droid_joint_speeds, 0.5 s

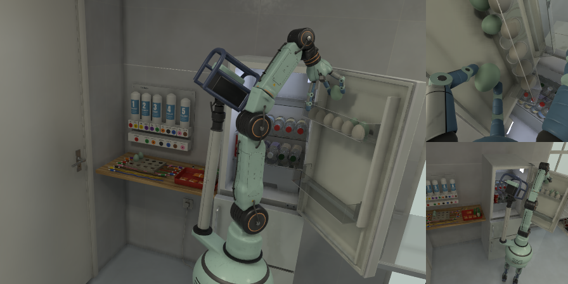R joints 14 -14 44 -6 105 -118, 281 -88 758, 60 -27 -75, -6 93 -38, 97, tips 0 -45 146, 97 56 127, -10 8 148. Torso joints 317. Base. Camera -853 -752 925, 61 73 -31, 78 -62 7

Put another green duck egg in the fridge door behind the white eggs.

[0.03, 0.00, 0.00, 0.02, 0.00, -0.01, 0.42, 0.000, 0.000, 0.000, 0.000, 0.000, 0.000, 0.000, 0.000, 0.000, 0.000, 0.000, -0.012, -0.051]
